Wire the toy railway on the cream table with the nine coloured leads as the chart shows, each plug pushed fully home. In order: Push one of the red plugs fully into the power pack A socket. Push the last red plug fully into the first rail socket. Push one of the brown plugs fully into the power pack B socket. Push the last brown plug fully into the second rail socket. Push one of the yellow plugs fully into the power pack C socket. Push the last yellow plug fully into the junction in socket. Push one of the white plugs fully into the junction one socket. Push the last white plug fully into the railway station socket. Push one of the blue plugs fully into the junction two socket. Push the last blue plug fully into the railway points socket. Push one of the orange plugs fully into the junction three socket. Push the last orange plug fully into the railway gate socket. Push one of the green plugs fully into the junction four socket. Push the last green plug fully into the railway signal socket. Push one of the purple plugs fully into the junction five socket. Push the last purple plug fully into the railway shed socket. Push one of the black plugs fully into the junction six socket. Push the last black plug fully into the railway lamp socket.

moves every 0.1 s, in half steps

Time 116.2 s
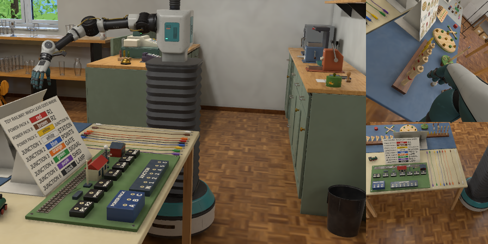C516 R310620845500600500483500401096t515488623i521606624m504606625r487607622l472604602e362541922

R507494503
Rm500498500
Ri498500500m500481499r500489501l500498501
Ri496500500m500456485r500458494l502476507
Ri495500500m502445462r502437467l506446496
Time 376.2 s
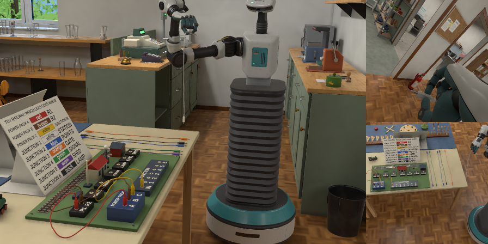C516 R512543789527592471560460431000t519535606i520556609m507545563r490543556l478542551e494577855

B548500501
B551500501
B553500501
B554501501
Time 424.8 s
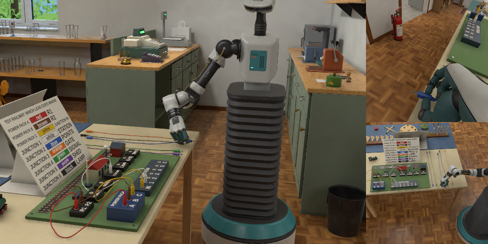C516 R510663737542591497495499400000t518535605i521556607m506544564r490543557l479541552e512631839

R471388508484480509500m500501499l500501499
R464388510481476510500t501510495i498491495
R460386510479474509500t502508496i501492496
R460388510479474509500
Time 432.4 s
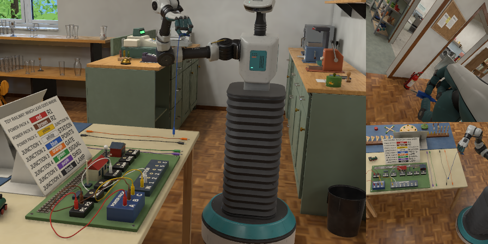C516 R505543760526592471560461431001t519535606i520556607m506545563r490543556l478542551e479572835

hold
hold
hold
hold
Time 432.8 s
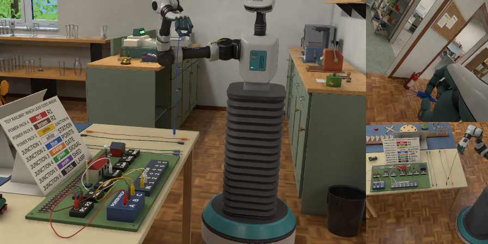C516 R505543760526592471560461431001t519535606i520556607m506545563r490543556l478542551e479572835

hold
hold
hold
hold
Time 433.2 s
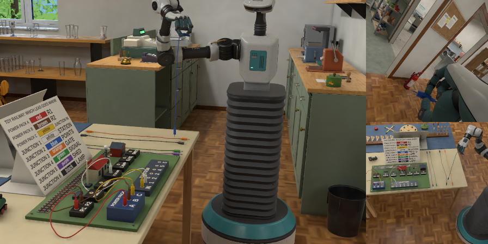C516 R505543760526592471560461431001t519535606i520556607m506545563r490543556l478542551e479572835

hold
hold
hold
B503500500
B510500500
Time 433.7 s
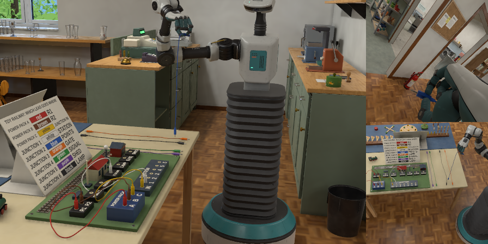C516 R505543760526592471560461431001t519535606i520556607m506545563r490543556l478542551e479572834

B519500500
B527500500
B534500500
B540501500
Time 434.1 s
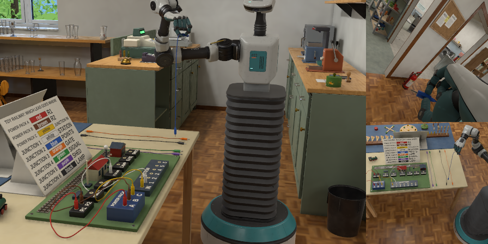C516 R504543752526592471560461431001t519535606i520556607m506545563r490543556l478542551e477573824

B547501500
R503496497t501507498 B550501500
B552500500
B551500500
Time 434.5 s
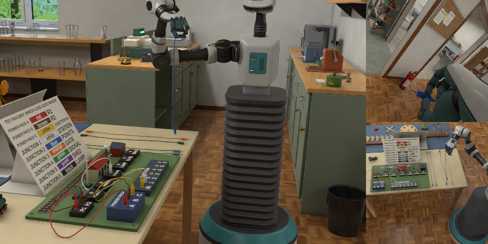C516 R500543730526592471560461431001t519535606i520556607m506545563r490543556l478542551e474573805

B551500499
B549501499
B544501500
B539500500
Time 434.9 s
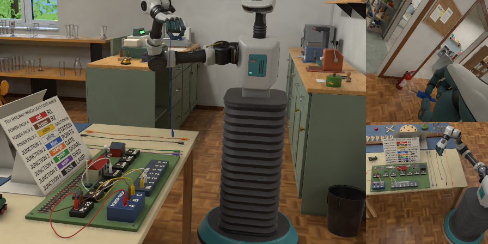C516 R496543711526592471560461430001t519535606i520556607m506545563r490543556l478542551e470572786

B532500500
B525500500
B516500500
hold
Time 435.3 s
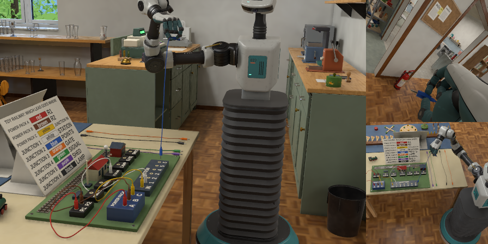C516 R494543700527592471560461430001t519535606i520556607m506545563r490543556l478542551e468572776

hold
hold
B500500500
hold
